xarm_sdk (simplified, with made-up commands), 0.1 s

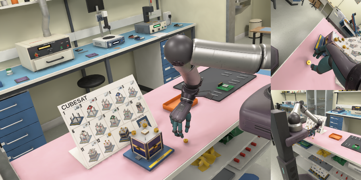R 428 113 915, 0 -1 -100, -4 100 -1, 28, tips 15 25 124, 24 69 126, 6 69 125, -10 40 63, -21 39 58. Base. Camera -223 833 1585, 73 -55 -41, -64 -75 -14
arm.set_servo_cartesian([427.8, 113.5, 914.9, -179.7, -0.2, -177.4])
arm.set_gripper_position(250)
arm.move_thumb(15.3, 25.3, 124.1)
arm.move_index(23.8, 68.6, 125.6)
arm.move_middle(6.0, 68.7, 124.7)
arm.move_ring(-9.7, 40.0, 62.9)
arm.move_little(-21.3, 39.0, 58.0)
base.move(0.0, 0.0, 0.0)

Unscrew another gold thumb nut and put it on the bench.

arm.set_servo_cartesian([435.9, 124.4, 948.2, -180.3, 0.0, -206.9])
arm.set_gripper_position(246)
arm.move_thumb(15.1, 25.7, 124.0)
arm.move_index(23.8, 68.2, 125.8)
arm.move_middle(6.0, 68.7, 125.7)
arm.move_ring(-9.7, 40.0, 64.9)
arm.move_little(-21.1, 39.2, 58.7)
